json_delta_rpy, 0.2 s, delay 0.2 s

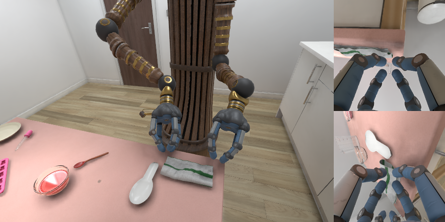R 758 206 846, 76 34 -56, -63 59 -50, 24, tips 0 -21 179, 22 0 179, 0 22 179, -22 0 178. L 725 400 852, 83 -8 -56, -39 64 -66, 24, tips 0 22 179, 22 0 178, 0 -22 179, -22 0 179. Camera 1124 434 1309, -72 -41 -56, -46 89 -7

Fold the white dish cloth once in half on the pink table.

{"right": {"position": {"x": -12.9, "y": -18.0, "z": 20.9}, "grip": 0.13}, "left": {"position": {"x": -18.0, "y": 13.7, "z": 20.2}}}
